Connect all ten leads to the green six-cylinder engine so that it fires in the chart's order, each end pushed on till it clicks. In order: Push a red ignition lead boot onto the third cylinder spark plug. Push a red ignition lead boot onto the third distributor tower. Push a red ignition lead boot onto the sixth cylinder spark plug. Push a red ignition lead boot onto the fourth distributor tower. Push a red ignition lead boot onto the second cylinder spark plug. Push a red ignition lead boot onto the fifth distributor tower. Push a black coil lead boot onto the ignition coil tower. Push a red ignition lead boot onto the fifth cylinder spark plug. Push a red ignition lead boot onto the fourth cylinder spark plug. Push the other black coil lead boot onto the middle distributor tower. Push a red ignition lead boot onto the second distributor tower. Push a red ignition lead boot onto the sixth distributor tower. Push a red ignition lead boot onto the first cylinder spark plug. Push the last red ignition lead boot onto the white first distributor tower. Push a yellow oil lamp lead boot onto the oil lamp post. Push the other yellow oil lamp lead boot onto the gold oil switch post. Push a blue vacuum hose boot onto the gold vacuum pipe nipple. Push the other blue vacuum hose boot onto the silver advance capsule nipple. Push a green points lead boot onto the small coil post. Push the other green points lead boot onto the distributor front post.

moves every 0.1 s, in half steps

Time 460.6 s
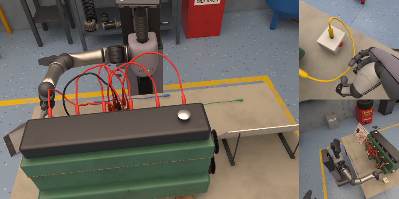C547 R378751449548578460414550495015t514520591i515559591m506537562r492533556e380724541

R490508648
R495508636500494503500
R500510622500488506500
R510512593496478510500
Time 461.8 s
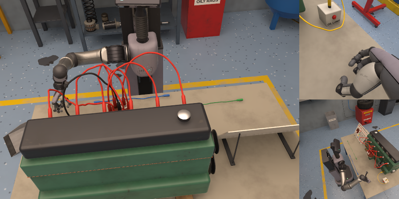C547 R384758483545585473417529452015t514520591i515559591m506537562r492533556e378747574

R531516520489452517500
R532516521491452516500
R532518521489450515500
R532518521491450513500
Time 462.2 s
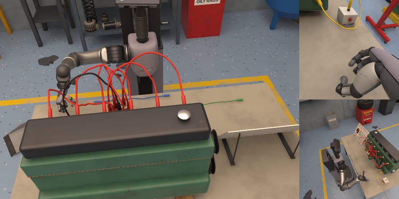C547 R389760486544588480430519431015t514520591i515559591m506537562r492533556e380751579

R531518520491450513500
R531516520491450513500
R531516520491450510500
R532516518491450510500
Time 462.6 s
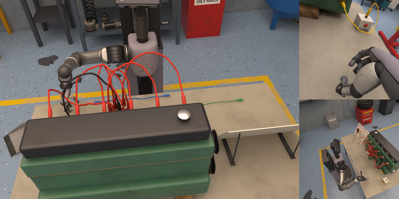C547 R393763490542590487450511414015t514520591i515559591m506537562r492533556e382754584

R531516520492448509500
R531516520492448509500
R529516518493450507500
R523512513493464505500
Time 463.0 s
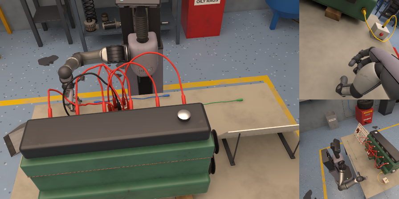C547 R398766493540592495475505403015t514520591i515559591m506537562r492533556e384756586

hold
hold
hold
hold
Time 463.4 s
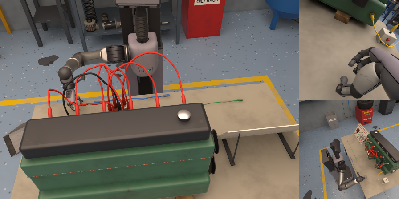C547 R399767494540592497484503401015t514520591i515559591m506537562r492533556e384757587

hold
hold
hold
R500500497
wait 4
B500502500
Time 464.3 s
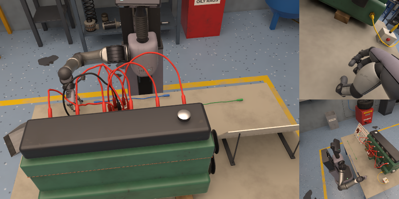C547 R399767494540592497484503401015t514520591i515559591m506537562r492533556e384757587

B499508500
B497518500
B496529500
B495539500
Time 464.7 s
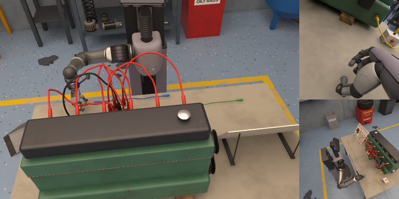C547 R407767496540592497484503401015t514520591i515559591m506537562r492533556e390757588

B494547501
B492554501
B491560501
B491565500
